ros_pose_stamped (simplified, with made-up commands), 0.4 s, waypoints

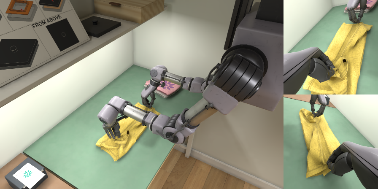R 490 -147 38, -29 0 -96, 72 66 -22, 0, tips 15 49 120, 21 55 125, 5 55 125, -11 51 122, -29 52 110. L 512 158 45, -32 0 -95, -76 60 26, 0, tips 15 -45 122, 21 -57 126, 5 -55 125, -11 -50 122, -29 -51 109. Base. Camera -2 786 938, 41 -68 -61, -85 -52 1
right_pose: {position: {x: 0.4903, y: -0.1470, z: 0.0375}, orientation: {x: -0.409, y: -0.900, z: 0.062, w: 0.135}}
right_gripper: {position: 0.0000}
right_thumb: {thumb_x: 0.0149, thumb_y: 0.0493, thumb_z: 0.1200}
right_index: {index_x: 0.0211, index_y: 0.0547, index_z: 0.1246}
right_middle: {middle_x: 0.0050, middle_y: 0.0555, middle_z: 0.1251}
right_ring: {ring_x: -0.0111, ring_y: 0.0509, ring_z: 0.1218}
right_little: {little_x: -0.0291, little_y: 0.0521, little_z: 0.1096}
left_pose: {position: {x: 0.5120, y: 0.1582, z: 0.0447}, orientation: {x: 0.442, y: -0.882, z: -0.072, w: 0.146}}
left_gripper: {position: 0.0000}
left_thumb: {thumb_x: 0.0151, thumb_y: -0.0447, thumb_z: 0.1220}
left_index: {index_x: 0.0213, index_y: -0.0572, index_z: 0.1258}
left_middle: {middle_x: 0.0050, middle_y: -0.0555, middle_z: 0.1251}
left_ring: {ring_x: -0.0110, ring_y: -0.0499, ring_z: 0.1216}
left_little: {little_x: -0.0289, little_y: -0.0510, little_z: 0.1095}
base: {forward: 0.0000, left: 0.0000, turn_left: 0.000}

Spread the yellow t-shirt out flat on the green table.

right_pose: {position: {x: 0.5007, y: -0.1481, z: 0.0311}, orientation: {x: -0.417, y: -0.896, z: 0.064, w: 0.141}}
right_thumb: {thumb_x: 0.0180, thumb_y: 0.0649, thumb_z: 0.1113}
right_index: {index_x: 0.0201, index_y: 0.0414, index_z: 0.1189}
right_middle: {middle_x: 0.0050, middle_y: 0.0478, middle_z: 0.1215}
right_ring: {ring_x: -0.0112, ring_y: 0.0507, ring_z: 0.1218}
right_little: {little_x: -0.0294, little_y: 0.0525, little_z: 0.1096}
left_pose: {position: {x: 0.5102, y: 0.1587, z: 0.0436}, orientation: {x: 0.447, y: -0.878, z: -0.075, w: 0.155}}
left_thumb: {thumb_x: 0.0183, thumb_y: -0.0669, thumb_z: 0.1108}
left_index: {index_x: 0.0204, index_y: -0.0396, index_z: 0.1186}
left_middle: {middle_x: 0.0050, middle_y: -0.0476, middle_z: 0.1212}
left_ring: {ring_x: -0.0111, ring_y: -0.0498, ring_z: 0.1216}
left_little: {little_x: -0.0291, little_y: -0.0509, little_z: 0.1095}
base: {forward: 0.0002, left: 0.0000, turn_left: 0.000}
